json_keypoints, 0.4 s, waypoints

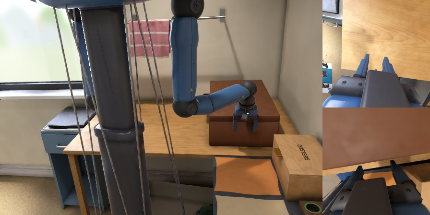R 344 -399 884, 20 4 -98, 21 -98 0, 80. L 341 358 982, 20 4 -98, 20 -98 1, 41. Base. Camera -895 -507 1516, 85 37 -38, 37 -93 -8
{"right": {"points": [319.8, -404.1, 1001.0, 334.0, -350.1, 883.5, 354.7, -448.3, 883.7]}, "left": {"points": [316.9, 353.9, 1099.6, 347.6, 328.3, 982.4, 335.0, 388.2, 982.0]}, "base": [0.0, 0.0, 0.000]}

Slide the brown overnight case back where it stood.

{"right": {"points": [338.6, -396.5, 1000.0, 352.9, -342.6, 882.4, 373.5, -440.8, 882.8]}, "left": {"points": [316.8, 353.9, 1099.7, 347.5, 328.3, 982.5, 335.0, 388.2, 982.1]}, "base": [-0.1, 0.1, 0.000]}
